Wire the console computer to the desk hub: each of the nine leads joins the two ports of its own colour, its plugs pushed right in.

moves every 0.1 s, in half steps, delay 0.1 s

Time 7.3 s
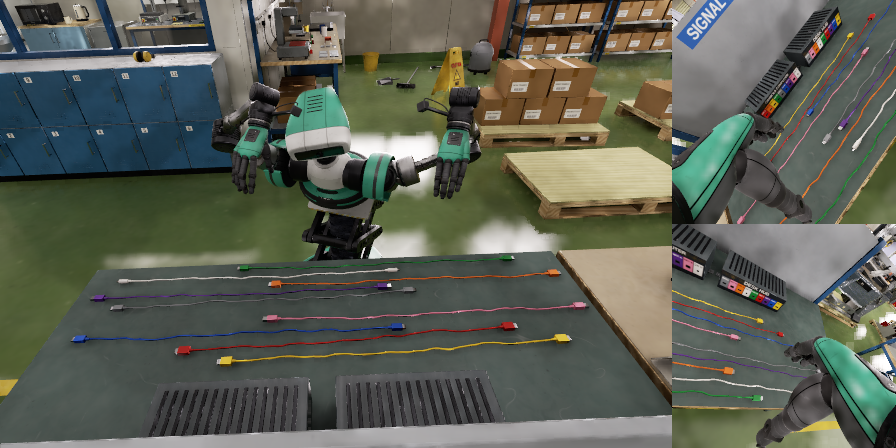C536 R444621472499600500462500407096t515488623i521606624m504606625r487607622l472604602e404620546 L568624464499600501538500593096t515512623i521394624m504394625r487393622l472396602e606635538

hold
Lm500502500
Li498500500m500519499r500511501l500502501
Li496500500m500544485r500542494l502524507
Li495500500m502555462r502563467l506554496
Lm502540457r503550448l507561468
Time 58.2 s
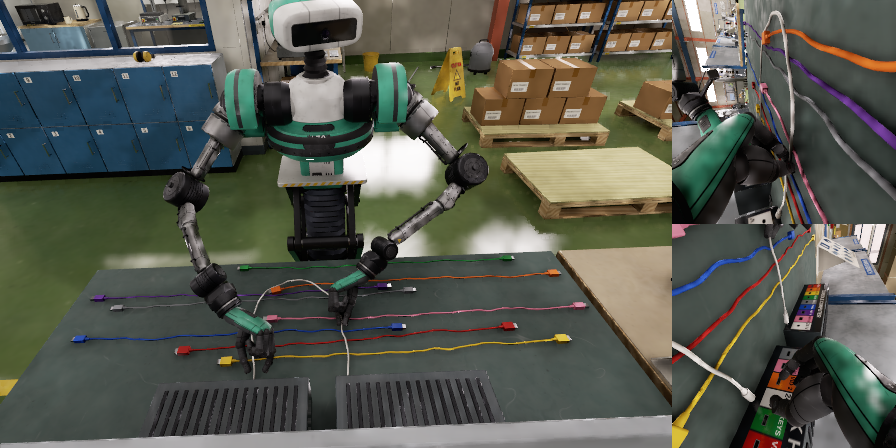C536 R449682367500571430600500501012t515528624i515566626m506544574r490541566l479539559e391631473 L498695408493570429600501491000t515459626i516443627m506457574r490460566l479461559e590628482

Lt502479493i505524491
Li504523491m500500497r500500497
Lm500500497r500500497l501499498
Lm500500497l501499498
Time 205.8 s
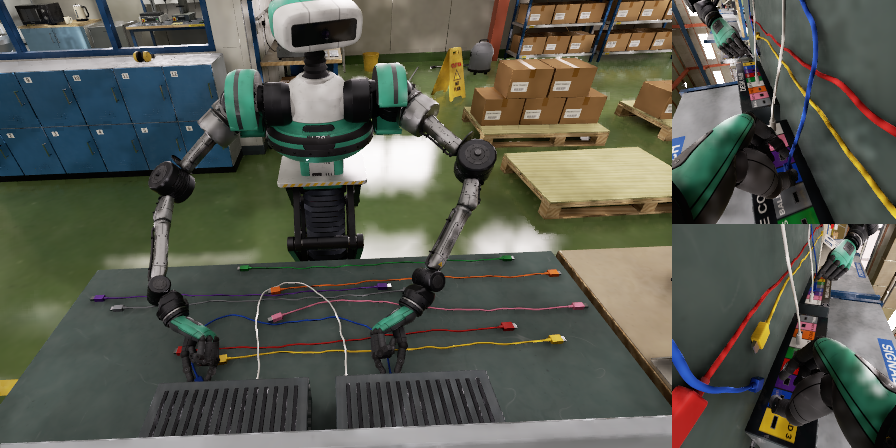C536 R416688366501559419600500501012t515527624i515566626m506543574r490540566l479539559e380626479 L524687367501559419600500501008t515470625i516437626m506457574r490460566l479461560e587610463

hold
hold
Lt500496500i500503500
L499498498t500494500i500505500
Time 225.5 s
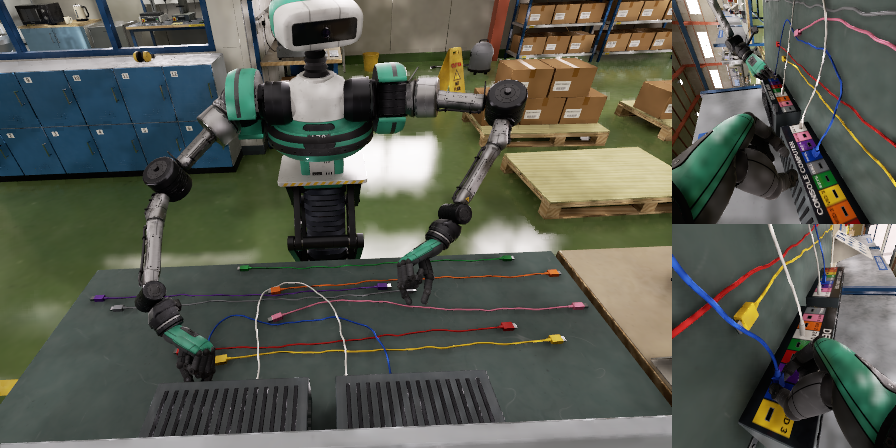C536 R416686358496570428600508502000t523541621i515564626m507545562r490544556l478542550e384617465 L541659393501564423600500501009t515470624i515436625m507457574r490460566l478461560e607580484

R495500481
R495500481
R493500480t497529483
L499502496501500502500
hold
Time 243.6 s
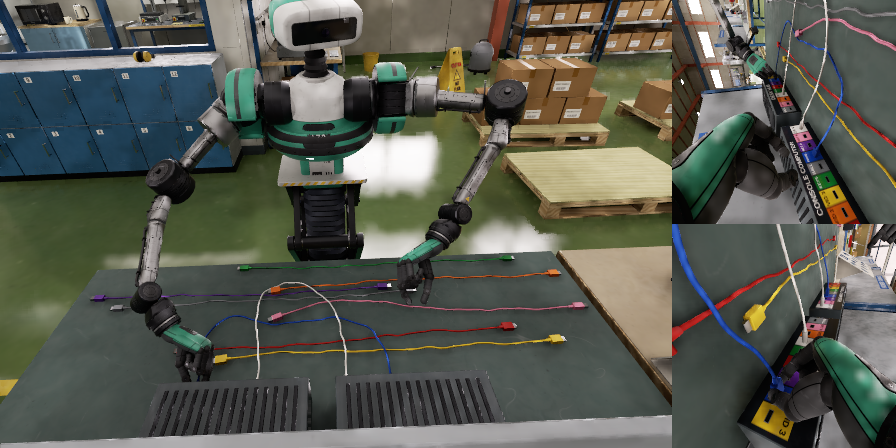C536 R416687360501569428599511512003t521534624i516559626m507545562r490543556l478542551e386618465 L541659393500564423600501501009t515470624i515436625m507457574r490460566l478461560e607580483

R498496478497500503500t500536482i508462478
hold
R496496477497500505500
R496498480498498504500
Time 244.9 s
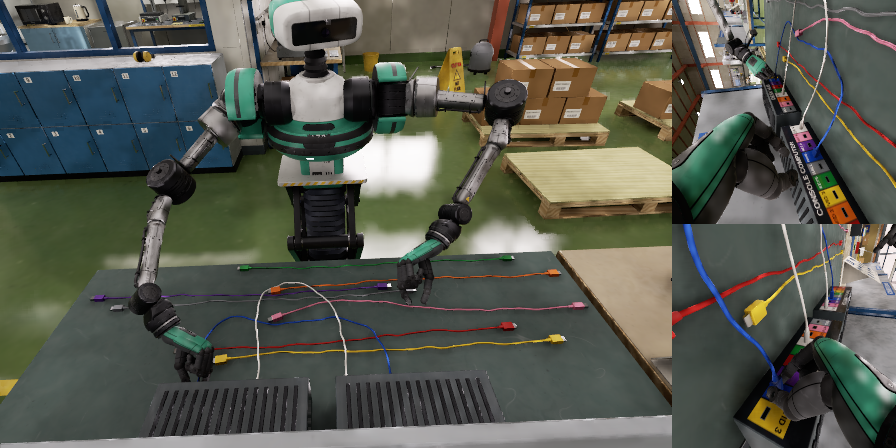C536 R416686358500569427598515515003t524535623i517560626m507545562r490543556l478542551e386618464 L541659393500564423600501501013t515473624i515434625m507457574r490460566l478461560e607580483

R500502500t500499500i499501500
Rt499499499i499501499
Rt499498500i499502499 L504500502500498500500
R501496507500504494500t499497500i499503499 L519504505500492500500
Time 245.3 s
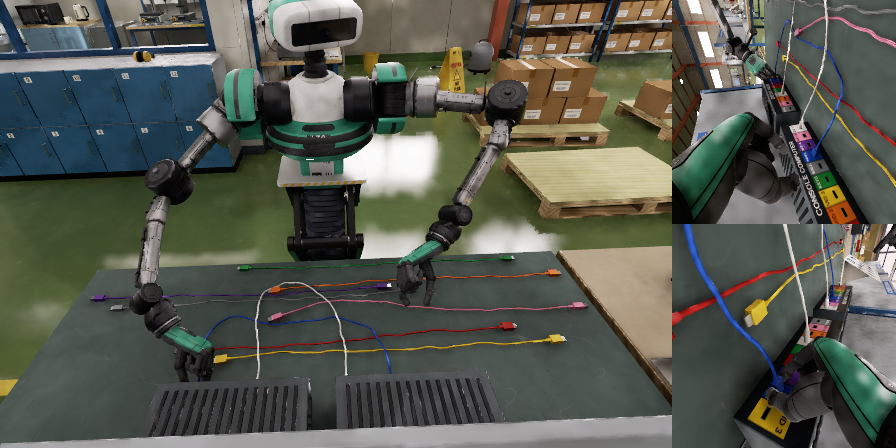C536 R416686358500568427598515515006t524533624i515562626m507545562r490543556l478542551e386618465 L541660393500564423600501501017t515476624i515431625m507457574r490460566l478461560e607580483

R500494513502508490500t500498500 L536508509500484500500
R499494517503512487500t500499500m500500501r500500501l500499501 L550512513500476500500
R499492514503512487500t496500501m500499505r500500503l500498503 L561514514501472502500
R500486521503512487500t494500501i500499500m500499504r500499503l501498505 L573516515501470502500
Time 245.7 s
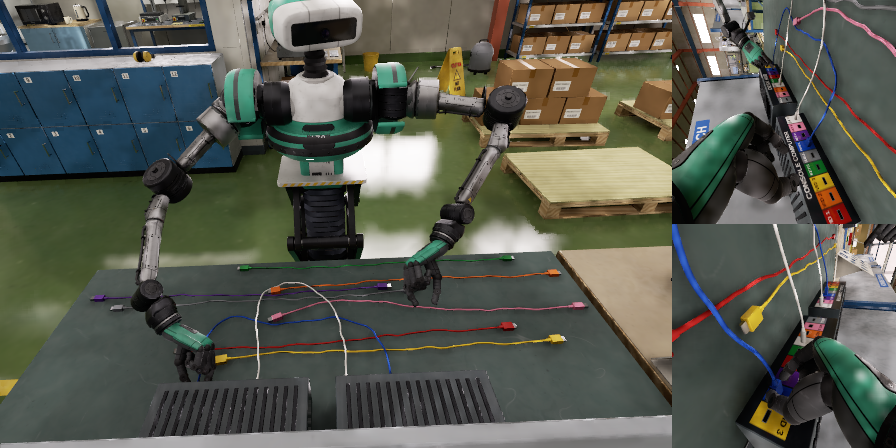C536 R416686360500569428599509509010t523530623i515565625m507545562r490542556l478542551e383618468 L547661394508565424599501511017t515476624i515431625m507457574r490460566l478461560e610587491

R499474527503512487500t494500501m500499507r500498507l501497504 L575514515501468502500
R503462541502512490500t496500500m500500504r500499504l501499505e448470541 L579516517503466500500
R511448556502514496500e439448549 L581516516502464499500
R518456558502516499500m500500502r500500502l500501503e448446544 L571514513500468500500
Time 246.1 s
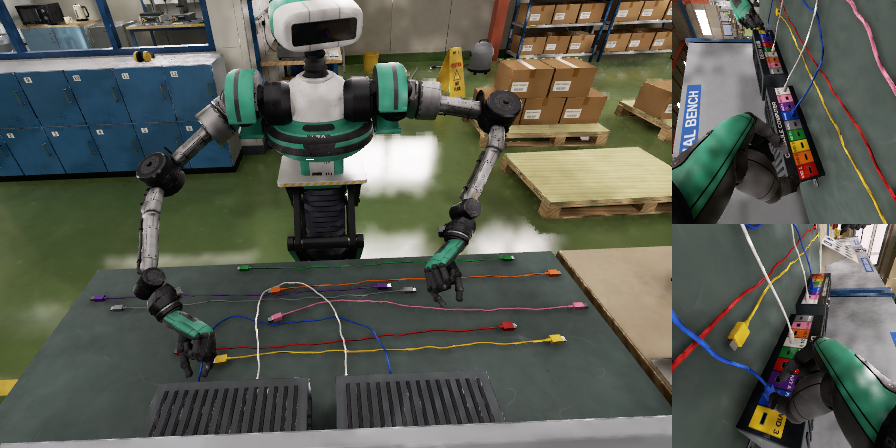C536 R416679368499571429600501499009t516530624i515565626m507544570r490541562l479539557e372612477 L567666398527566430593501538017t515476624i515431625m507457574r490460566l478461560e613592504

R523476543500516500500l500500502 L553508510498474501500
R526498531500516500500m500500502r500500502 L543510508501480502500
R525502523502518499500m499500502r500500502 L539510506501482502500
R524502522502516499500m499500502e493480501 L536510506501482502500
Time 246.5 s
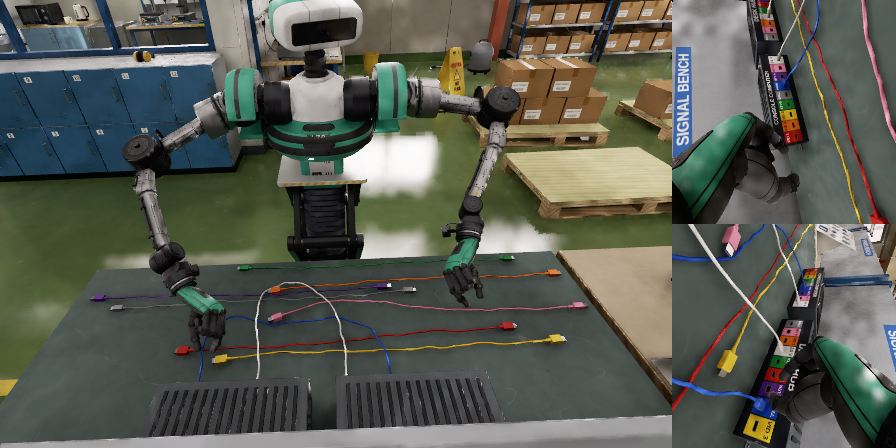C536 R420675377490570430599501486009t516530624i515564625m507544572r490541564l478539560e367604480 L579668401539567436584502554017t515476624i515431625m507457574r490460566l478461560e613590507

R521500519500514500500m500500502e497500505 L534508506500484500500
R520502520500514500500m500500502 L530506508500486500500
R517502517500514500500 L529506507500486500500
R516502516500514500500 L528506505500486500500
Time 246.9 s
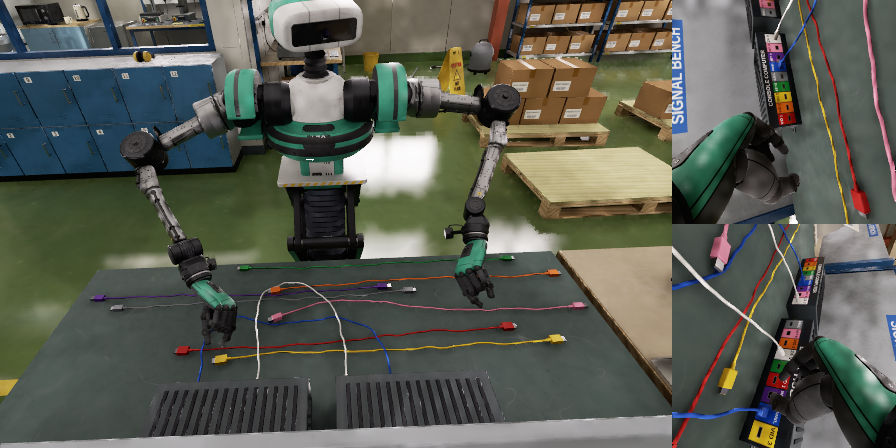C536 R425675381484571431597500478009t516530624i515564626m506543574r490541566l478539560e367605482 L586670402545567441578502562017t515476624i515431625m507457574r490460566l478461560e614589508

R520502517500516500500 L536508506503484500500
R532506528500524500500e514558530 L557514509503476500500
R541506539500532500500 L574516514501468502500
R543506542498536501500 L581518516501464502500
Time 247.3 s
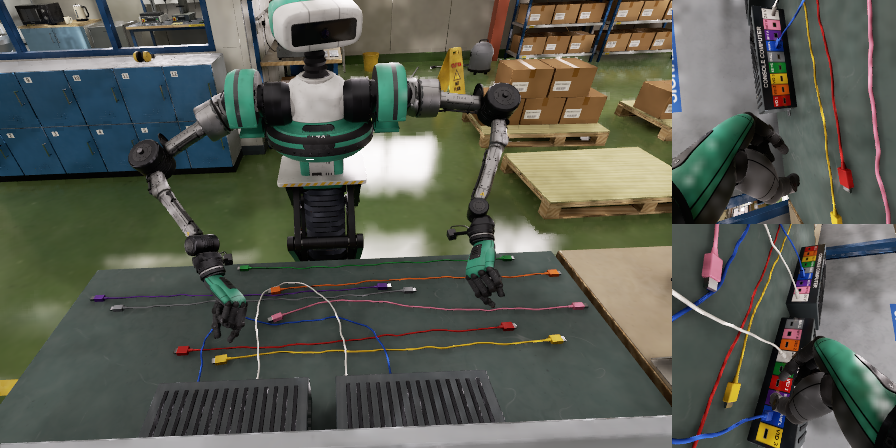C536 R431677387474571435593500462009t516530624i515564625m506543574r490541566l479539560e370618489 L597672404554568450567502575017t515476624i515431625m507457574r490460566l478461560e614589509

R545504541498536501500 L581518516501464502500
R545506541498536501500 L580518514501464502500
R543508539498536501500 L581518513503464500500
R545508541500534500500 L581518513503464500500
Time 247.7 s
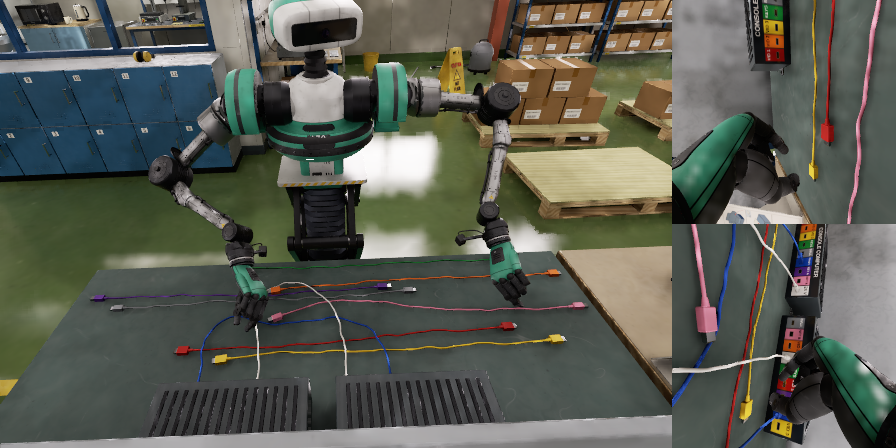C536 R438678395459571443581500442009t516530624i515564625m506543574r490541566l479539560e376628491 L612676407563569464547502588017t515476624i515431625m507457574r490460566l478461560e614589509

R546508542500534500500 L585518515501464502500
R547512544500536503500 L591520515501464502500
R550518547500536503500 L594522515500466500500
R552524550501534502500 L595524517500468500500
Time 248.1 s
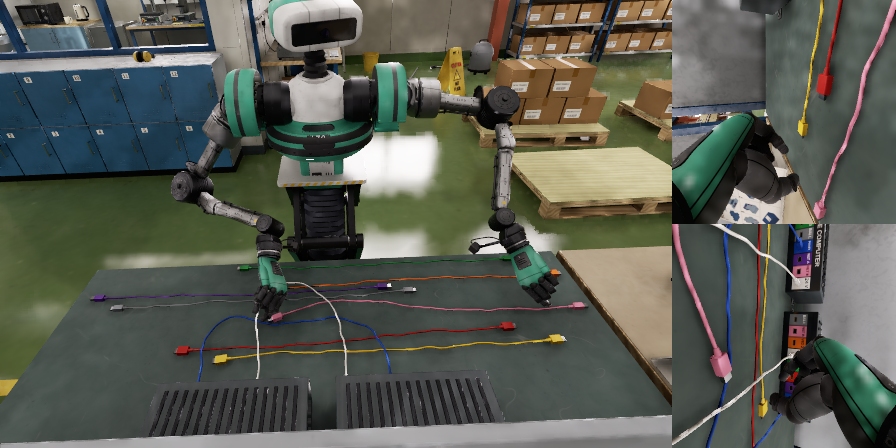C536 R449681406444571457561500421009t516530624i515564625m506543574r490541566l479539560e393644494 L634681411569571486519501598017t515476624i515431625m507457574r490460566l478461560e613592507

R550526547500530500500 L589524516503472500500
R542524538500524500500 L571518513503478500500e496512483
R530518527500516500500 L546512508500486500500e497506484
R514510514500508500500 L521502503
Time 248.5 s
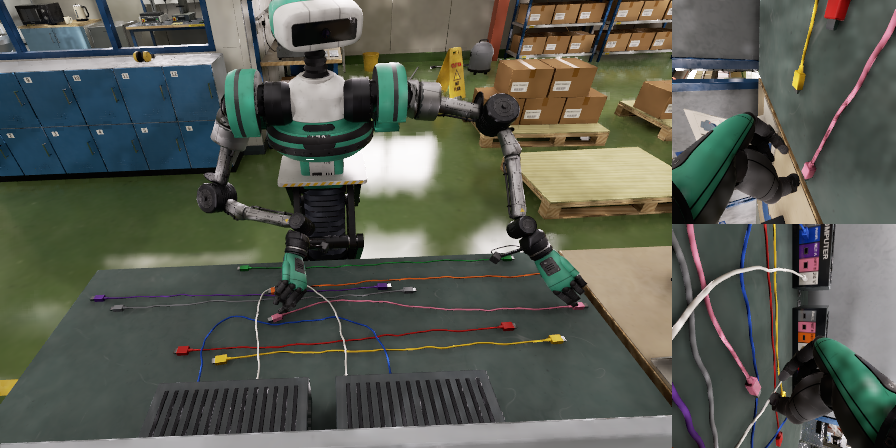C536 R458685414437571468545499411009t516530624i515564625m506543574r490541566l479539560e404650496 L650686415570571499502500600017t515476624i515431625m507457574r490460566l478461560e613595504

L504502502500498500500
hold
hold
hold
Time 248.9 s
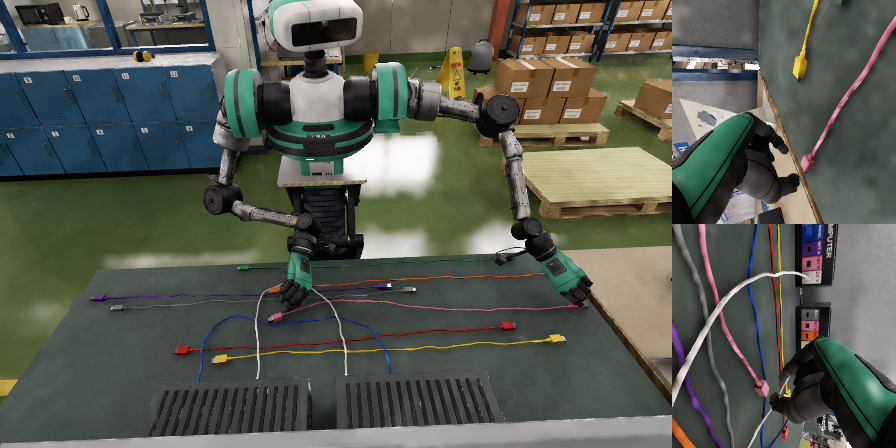C536 R460687416436571470542499409009t516530624i515564625m506543574r490541566l479539560e407651496 L653686415570571501499500600017t515476624i515431625m507457574r490460566l478461560e612595503

R489516493501498502500t499498500i500501500 L502510499
R480530485t499496500i500503500 L504522499502498499500
R481536487 L504528499
R491530495t500498500 L506530498502498499500
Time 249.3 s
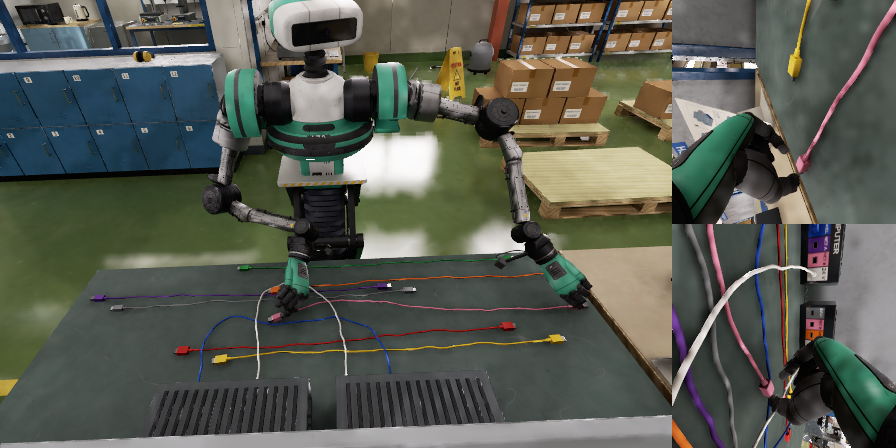C536 R457691414436570470543500409012t515528624i515566625m506543574r490541566l479539560e406651496 L654689415571571502498500600017t515476624i515431625m507457574r490460566l478461560e612597502

R492518509 L504526499
R493506516 L500520500
R498506510 L498512501
R503512500 L500510500
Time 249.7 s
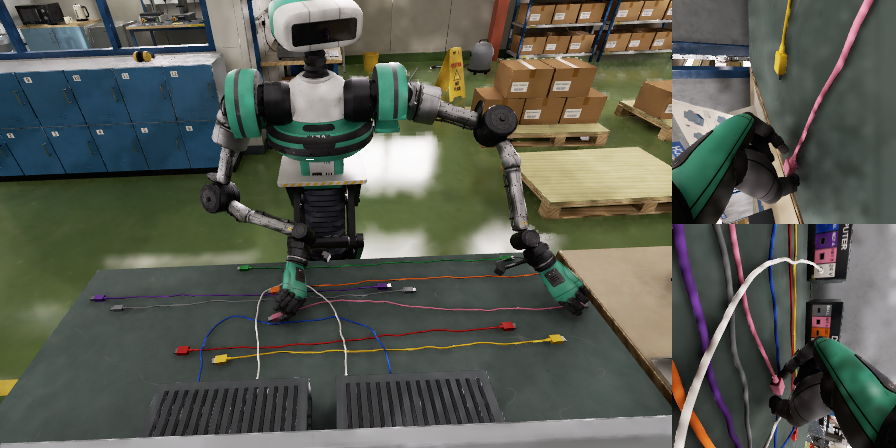C536 R456695416436571470543500410014t515527624i515567626m506543574r490541566l479539560e404651498 L654694415571570503497499600017t515476624i515431625m507457574r490460566l478461560e610601499

L500508500
L500506500
Li500499500
Ri500502500
Rt500503500i500498500 Lt500497500i500502500
R503502500503502500500t500505500i500496500 L498502501500506500500t500495500i500504500
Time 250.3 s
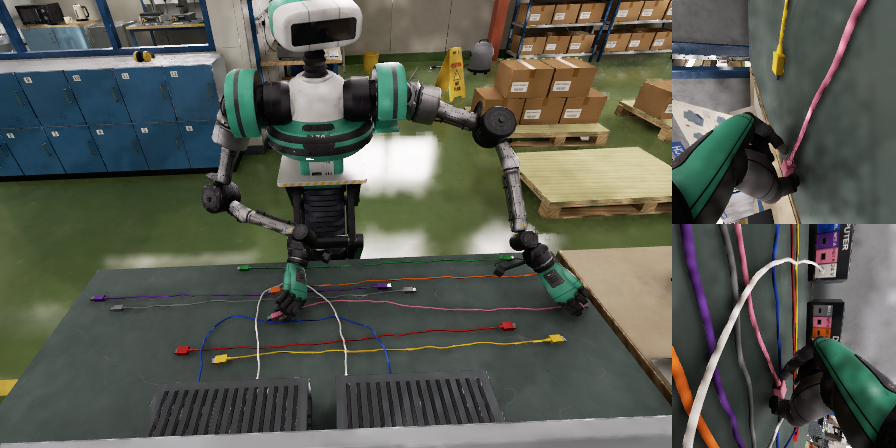C536 R456695416436570470543500410013t515526624i515566625m506543574r490541566l479539560e405651498 L654695415571570502497500600017t515476624i515432625m507457574r490460566l478461560e610602499

R504500499503506500500 L497500503500510500500
Rt500504500i500495500 L500500503501508502500t501495500i501505500
R500502500500502500500t500504500i501495500 Lt501495500i501505500
R500502500t500504500i501495500
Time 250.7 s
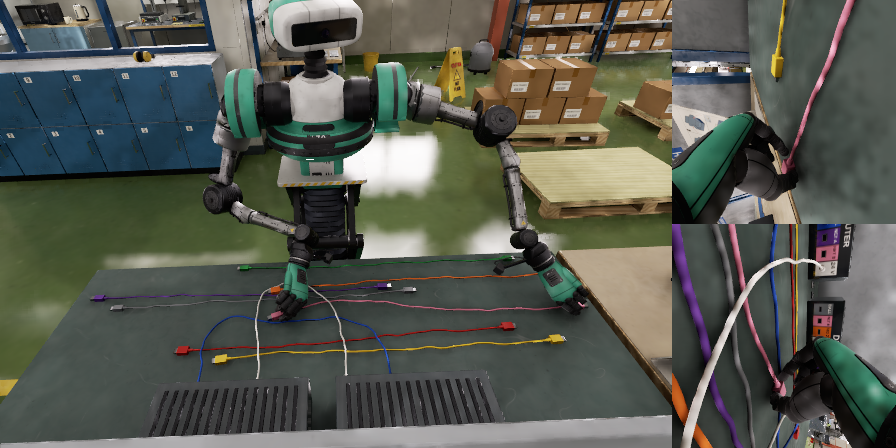C536 R456695416435571472540500408007t515531624i515563625m506543574r490541566l479539560e406651497 L654695415571570499502500600010t515471624i515434625m507457574r490460566l478461560e611601500

R500500500t500499500 Lt500496500i501506500
Rt501505498i501493498m500500499l500500499 Lt500496500
Rt501512496i502488495m500500497r500500497l501500497 Lt500495500i501506500
Rt501515496i502487495 Lt501496498i501506498
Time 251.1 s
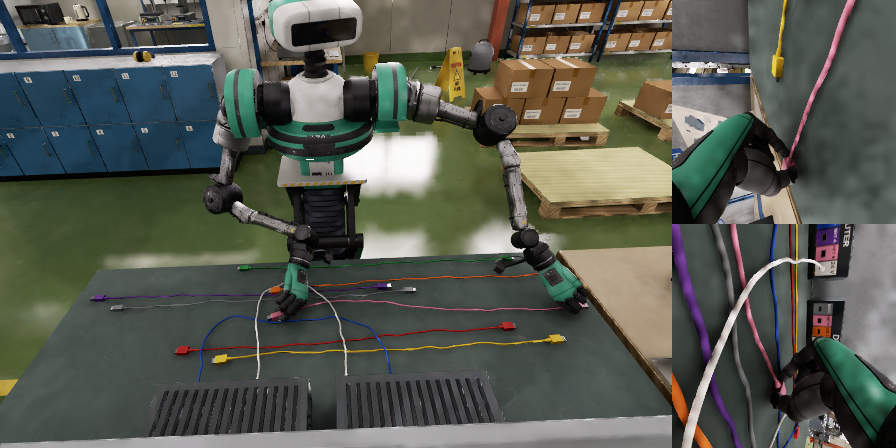C536 R456695416435570472540500408005t515532624i516560626m506543574r490541566l478539559e407651497 L654695415571570499502500600005t515467625i515438626m507457574r490460566l478461560e611601500

Rt501509498i501492498m500500497r500500497l501501497 Lt501490496i502511496m500500497r500500498l501500498
Rt501506498i501494498m500500497r500500497l500500498 Lt502484494i503517493r500500497
Ri501494498m500500497l500500498 L498502501m500500497l501500497
Rt501507498m500500497r500500497l500500498 Lm500500497r500500497
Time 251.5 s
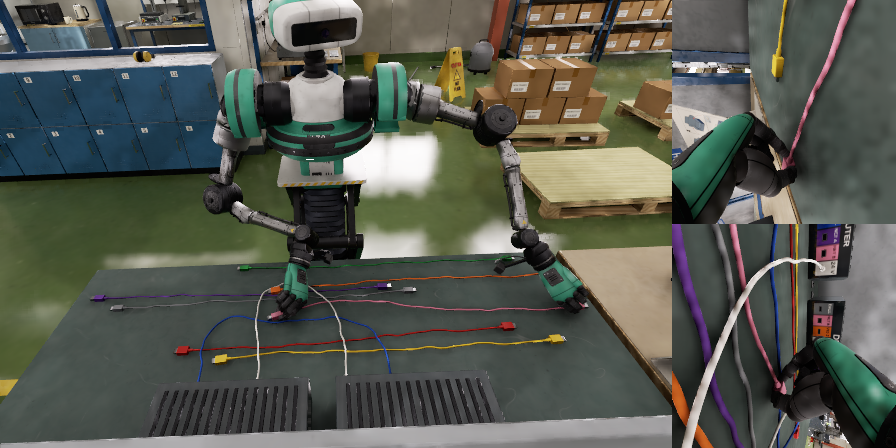C536 R456695416435570472540500408004t515533624i516559625m506544570r490541562l479540556e406651497 L654695415571570499502500600002t515466624i516440625m507456572r490460564l479461558e611601500

Rm500500497l500501498 Lm500500497r500500497l501500497
R501498502t501509498i501493498m500500497r499501498l500501498 L498498501t502481493i503519493m500500497
R503482503t501513496i502488496m500500497r499501498 L494478505t503472488i505527488m500500497r499500497l500500498
R501462507500498500500t501514496m500500497l500501498e489496496 L486454512500502500500t503474489i505525489m500500497l500500498
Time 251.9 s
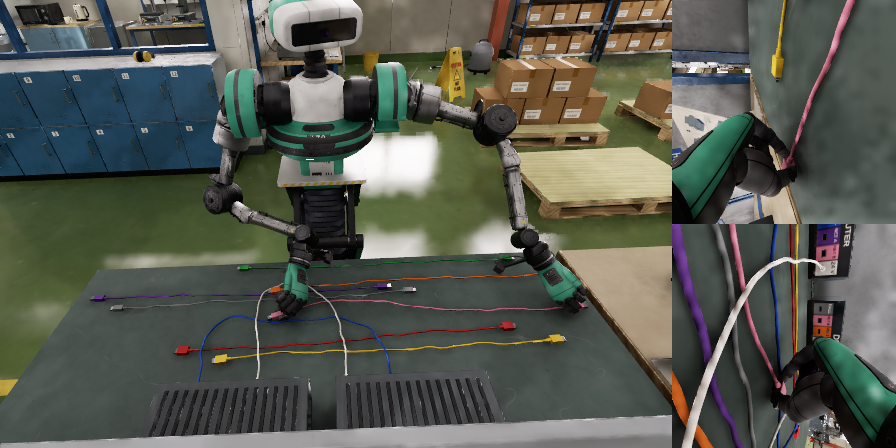C536 R457695416435570472540500408004t515533624i516559625m506544566r490541559l479540553e406651497 L654694415571571499502500600002t515465624i516440625m507456568r491460560l480461555e611599501

R485450513500492500500i502487496r500501498e466486500 L461446522500512500500t502482494i503517494m500500497r500499497l500500498
R463450518500486500500m500501498 L432452534500522500500t501485495i502514495m500500497l500499498
R440458519500480500500 L413462539500528500500t502482493i503518493m500500497r500499498
R425468519500476500500 L403470540500532500500t502479492i504521491m500499498r499499499
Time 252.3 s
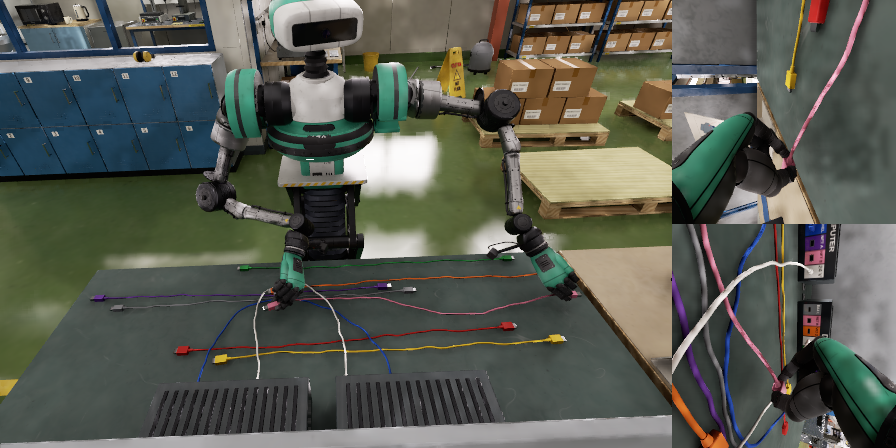C536 R452685419437571467547500412003t515534624i516559625m506545563r490542557l478541551e394646500 L643684420570570491513500599002t515465624i516440625m507456564r491459557l479460552e614588511

R416472515500472500500t502516495i503484494r500501499 L400476539500534500500t503476491i505524490r499499499l500499499
R418474511500472500500t501513496i502487495 L400478537501534502500t503474489i505526488r500498499
R425478500500470500500 L398480525501534502500t504471487i506529486l500499499
R430482488500470500500 L397484511501536502500
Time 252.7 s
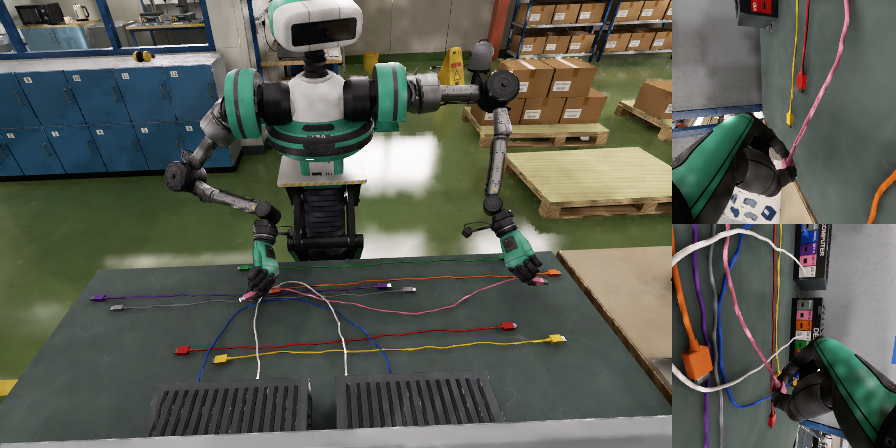C536 R437680421444571456562500421003t515534624i516559625m506545563r490543556l478541551e376633505 L625679427567570476534500594002t515465624i516440625m507455563r490458556l478459551e614581516

R435488476500470500500 L400488487500538500500
R439492465500470500500 L404492466500536500500
R444496455500470500500t502515495i503485495 L406498451501534502500t503474489i505526488
R450498450500470500500 L411500444500534503500t502482494i503518493m500499499l500499500
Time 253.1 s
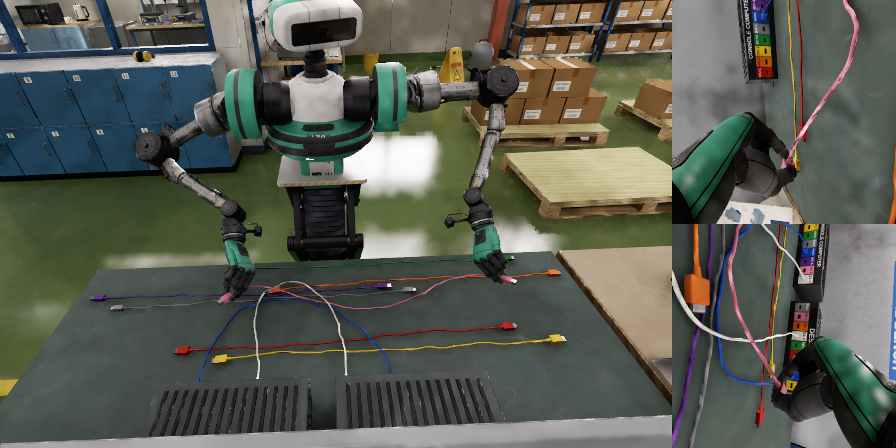C536 R423677416455570445578500437004t515534624i516559625m506545563r490543556l478541551e362611506 L603676425559570459558499582002t515465624i516440625m507455563r490457556l478459551e614580517

R459500445500470500500t502518494i503482493 L413500443498534501500t502486495i503515495
R471502443500470500500t503521492i503479491 L414500441500534500500t502482494i503518493
R492504441502470499500t503524491i503477490 L411500441500534500500t503479492i504521492
R515504440502472499500t504526489i504474488 L410500442498532501500t503476490i504524489
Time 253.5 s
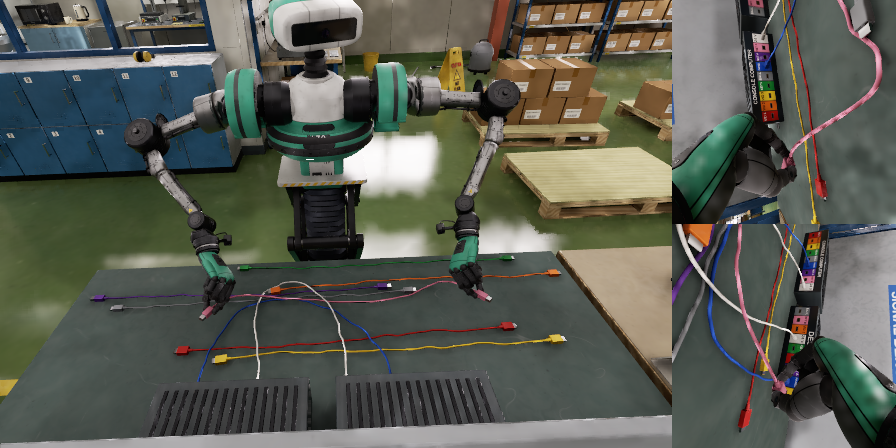C536 R414677403470571436591501458003t515534624i517559625m506545563r490543556l478541551e360603501 L581676411545570445578499562003t515465624i516440625m507454562r490457556l478458551e613591508

R542504444499476498500t504529487i502471485 L410502445498530501500t503473489i504526488m500501501
R563506450499478498500t506528487 L411502447498528501500t504471487i503529486e484538443
R575508458500482500500 L409504451500524500500t506471487
R577508464500486500500t508528488 L406506453500524500500
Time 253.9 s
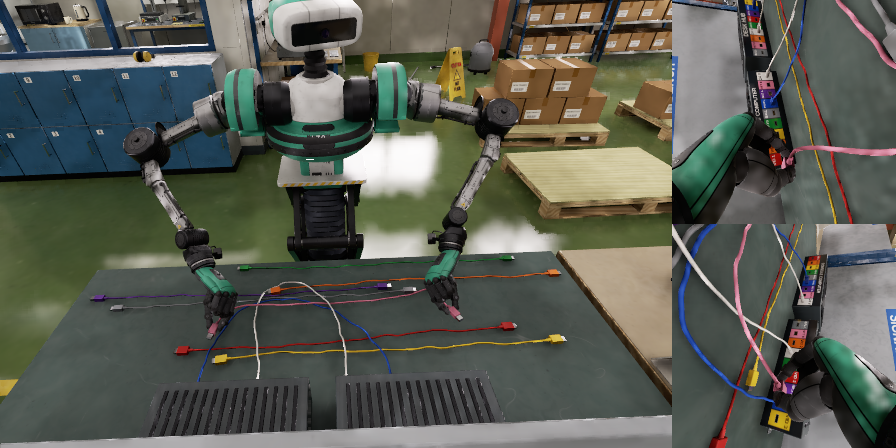C536 R424678391482570431597500475002t512535623i518559625m506545563r490543556l478541551e365608489 L560677399531570436590500544002t513465624i516441625m507455563r490457556l478458551e610600496

R579508470500488500500 L404510458500522500500t506474489i504525489
R579508470500488500500 L404508458500520500500t506472487i505527487
R580508467500488500500 L403510459500518500500t506471487i505528486
R580508467500488500500t507525489i503474488e543516443 L403510459498518501500
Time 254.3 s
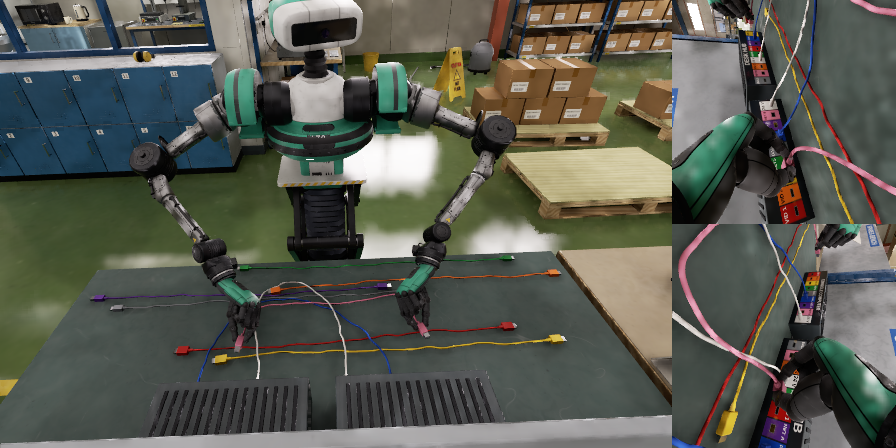C536 R439680385487571430598500483002t513535624i518559625m506545563r490543556l478541551e371613480 L542679390522570433595499531002t514465624i517440625m507455563r490457556l478458551e605604484

R580508467500490500500t508528488i504472486e546512443 L403510459498520501500
R577508467500490500500t508528487e550508445 L403510459501520502500
R571510464502486499500e553498442 L406510456501520502500
R560516463500484497500e554484439 L416512456500520500500
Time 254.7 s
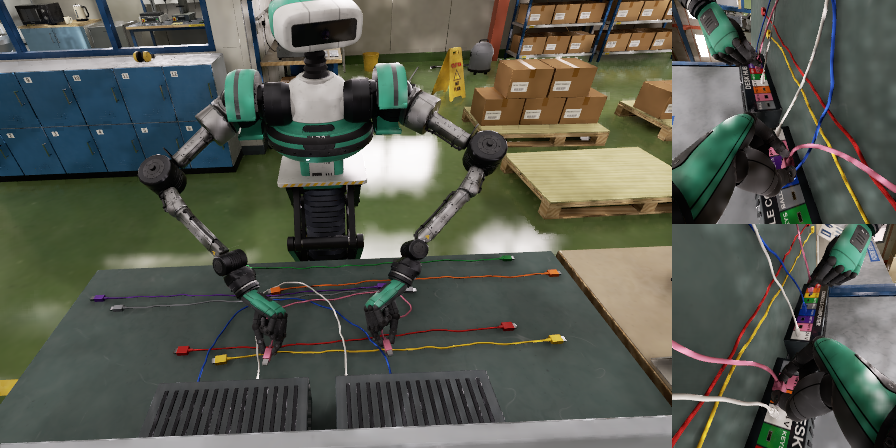C536 R456682377493571430600501491002t516534624i516559625m506545563r490543556l478541551e381616468 L520681381512571430599500517002t514465624i516441625m507455563r490457556l478458551e593608469

R538518468499488498500e543470446 L447518461500518500500
R518514477500490500500e534458453 L476518465500516500500
R503510482t501527488i505473487e526458463 L494516474500512500500
R497504487500498500500t500521492i504479491m500500499l500501499e515472477 L498506486t506472487i505527487
